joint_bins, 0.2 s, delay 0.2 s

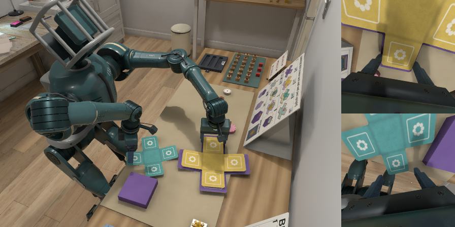R joints 135 26 -130 129 -57 61 44, 292 -122 62, -13 -8 -99, 54 -84 0, 83. L joints 100 6 -111 54 -75 88 -29, 577 83 34, -3 16 -99, -96 -28 -1, 83. Torso joints 263. Base. Camera 724 -663 837, -31 69 -66, 92 39 -3

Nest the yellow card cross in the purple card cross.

128 128 128 128 128 128 128 192 128 127 128 126 128 129 127 218 128 128 128 128
